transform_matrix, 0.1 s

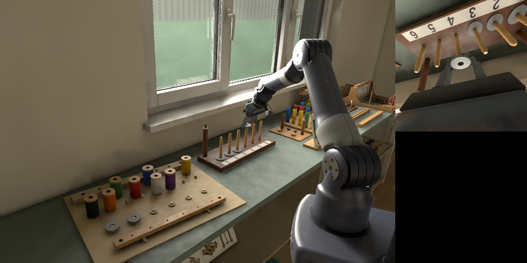R 468 -493 155, 40 -17 -90, 39 92 0, 45. Base. Camera 160 793 649, 37 -85 -38, -91 -40 1
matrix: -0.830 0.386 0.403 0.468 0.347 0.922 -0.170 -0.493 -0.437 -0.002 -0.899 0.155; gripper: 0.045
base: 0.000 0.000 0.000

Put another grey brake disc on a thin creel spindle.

matrix: -0.830 0.386 0.403 0.468 0.347 0.922 -0.170 -0.492 -0.437 -0.001 -0.899 0.150; gripper: 0.034
